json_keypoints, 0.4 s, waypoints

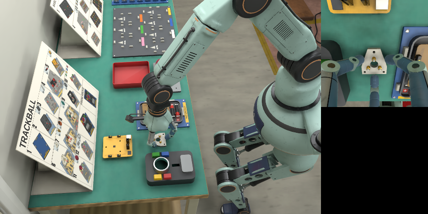R 418 171 22, -1 0 -100, -38 -92 0, 46, tips 0 -31 146, 27 16 147, -26 15 147. Base. Camera 385 809 972, 3 -63 -78, -100 -5 1
{"arm": {"points": [419.1, 171.3, 142.3, 430.3, 201.6, 22.1, 405.1, 141.1, 22.4], "thumb": [0.0, -30.7, 146.5], "index": [26.9, 15.5, 146.7], "middle": [-26.5, 15.5, 146.6]}, "base": [0.0, 0.0, 0.000]}

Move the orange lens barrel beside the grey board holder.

{"arm": {"points": [419.9, 169.0, 175.1, 431.2, 199.5, 55.0, 405.9, 138.5, 55.3], "thumb": [0.0, -31.4, 146.6], "index": [27.1, 15.8, 146.8], "middle": [-27.4, 15.6, 146.9]}}
